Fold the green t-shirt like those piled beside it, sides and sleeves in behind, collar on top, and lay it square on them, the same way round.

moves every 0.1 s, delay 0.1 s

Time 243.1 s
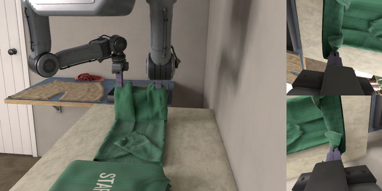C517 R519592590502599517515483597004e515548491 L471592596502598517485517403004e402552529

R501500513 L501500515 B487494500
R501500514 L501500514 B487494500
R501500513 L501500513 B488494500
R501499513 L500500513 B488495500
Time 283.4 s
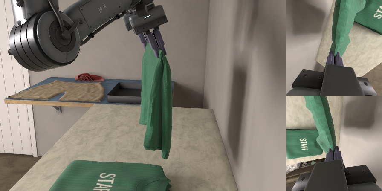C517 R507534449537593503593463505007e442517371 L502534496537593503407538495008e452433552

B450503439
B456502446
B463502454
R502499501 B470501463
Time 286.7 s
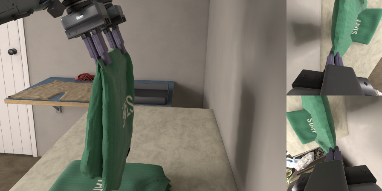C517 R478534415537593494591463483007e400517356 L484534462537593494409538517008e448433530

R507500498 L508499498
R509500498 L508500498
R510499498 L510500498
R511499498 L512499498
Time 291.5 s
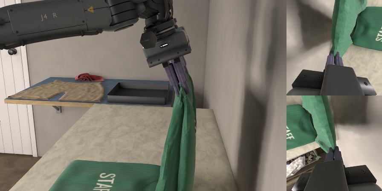C517 R523548405537593494591463483007e422513371 L529548453537593494409538517008e454448500

R495503501 L495504501
R494505501500501499500 L494504501500501499500
R493506501 L493505501e500498506
R491507501 L491507501500500499500
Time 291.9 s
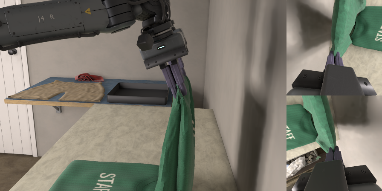C517 R521550406538592494591462483007e420513369 L527550453538592494409538517008e453449502

R490507502500500499500 L490508502500500499500
R488509501 L489509502
R488509501500500499500 L488509501500500499500
R489509502 L488509502
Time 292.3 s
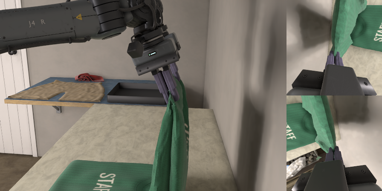C517 R516554406539592494590461483007e415515366 L522554454539592494410539517008e453450506

R488509502500500499500 L488509503500501499500
R488509501 L489509502500501499500
R488510501500501499500 L489510501500500499500
R489509502 L488510501500500499500
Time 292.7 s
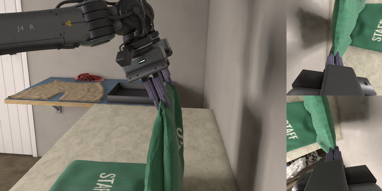C517 R511558407540591494590460483007e412515362 L517558455540591494410541517008e452452509

R489509501500500499500 L488509502
R488510502500500498500 L489509502500500498500
R488509501 L488509502
R489509501 L488510502500501499500
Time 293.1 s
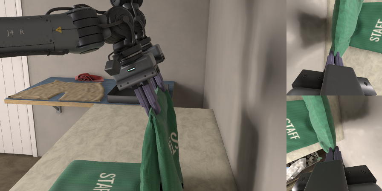C517 R506562408542591493589458483007e410515358 L513561455542591494411542517008e451454511

R489509502500500499500 L489509502e499502503
R488510502 L488509501500500499500e499502503
R488509501500500499500 L489509501e498504504
R489509501500500499500 L489510502500500499500e497505506
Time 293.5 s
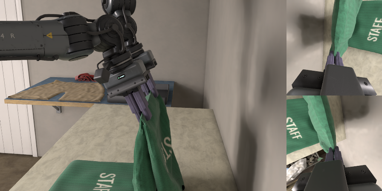C517 R501566408543590493589457483007e408515354 L507566456543590493412544517008e451455513

R489509502500501499500 L489509502e498504504
R488510502500501499500 L488510502500501499500
R488509501500500499500 L488509501500501498500
R489509501500500499500 L488509501
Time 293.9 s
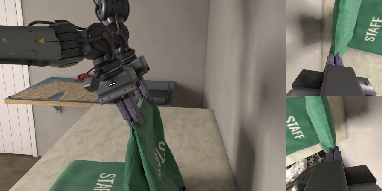C517 R495570409544589493588455483007e407514349 L502571457545589493412545517008e449458515

R490509501500500499500 L490508501500500499500
R491508501500500499500 L491508502e496509505
R492506501 L492507502500500499500e495510507
R493505501 L494505501e495509507
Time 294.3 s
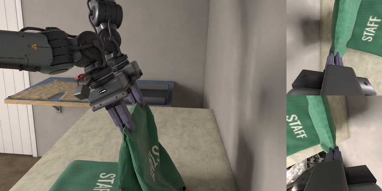C517 R491574410546589493587454483007e407513347 L498574457546589493413546517008e448461517

R495504501 L496503500
R497503500500500499500 L496503500
hold
hold
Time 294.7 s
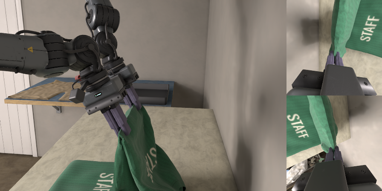C517 R489576410546588493587453484007e407512345 L495576458546588493413547517008e447464518

R500499500500501500500
hold
hold
hold
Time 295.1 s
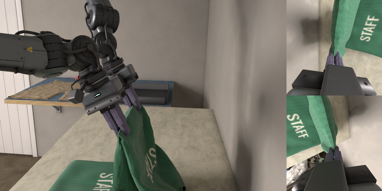C517 R489576410546588493587453483007e407512345 L495576458546588493413547517008e447464518

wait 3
R498501501 L498501501500500499500
R496501501 L495501501
R493502501500500499500 L492502502
R491503501 L491503501500501499500
R489504501500500499500 L488505501
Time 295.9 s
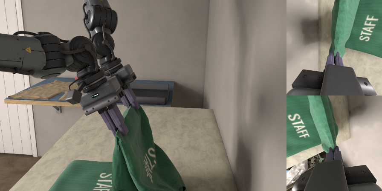C517 R487576410547588493587453483007e407512344 L493576458547588493413547516008e446464519

R487505502500500498500 L487506502500500498500
R485507503 L485507503e494509508
R483509502500501498500 L483508503499500498500e491512511
R482510502 L483509502499500498500e492511509
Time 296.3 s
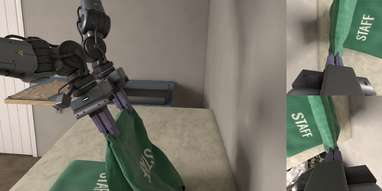C517 R481579411549587493586451484007e409510341 L487579459549587493414549517008e445467522

R484510501499500498500 L483510502500500498500e493510505
R484510502 L484510502500501498500e492511506
R484510503500500498500 L484511503500501498500e490513508
R483512503500500498500 L484512503500500498500e491513506
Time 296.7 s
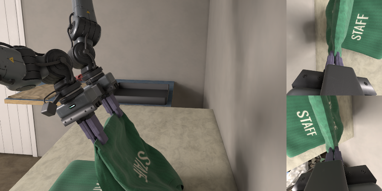C517 R474583412551586492584449484007e412508340 L480583460551586492416552516008e441471525

R484512502500500498500e501502504 L485512502500500498500e491513505
R485511502 L485512502499500498500e488515506
R484512503500500498500 L485512503499500498500e487515507
R485513502 L485512502500500498500e488514505
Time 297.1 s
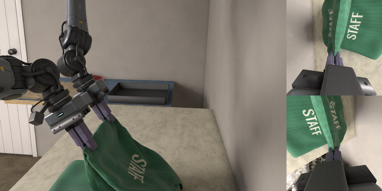C517 R467588413553585492583447484007e412509341 L473588461553584492417554516008e436478528

R486513502499501498500 L486512502500500498500e491511501
R486513502 L485513502500500498500e491511500
R486513503500500498500 L486513503500501498500e489513501
R485513501500500498500 L486513502500501498500e488514502
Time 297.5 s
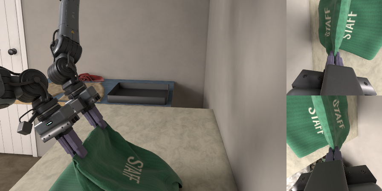C517 R460594414555583491581444484007e412510345 L467594462555583492419556516008e432483529

R486513502500500498500 L486513502500500498500e487515501
R487514502500500498500 L486513502499500497500e487515500
R486514502500500498500 L486514502e486514499
R485514502 L486514502500500498500e485515498
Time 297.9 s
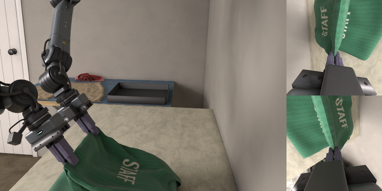C517 R453601415558581492580441484007e410513349 L460601463558581491421559515008e424491530

R486513502499500498500 L487513501500500498500e485515498
R488512502 L487513501500500498500e485514498
R489511502500500499500 L489511502500500498500e485512499
R491510501500500499500 L491509501e487510499
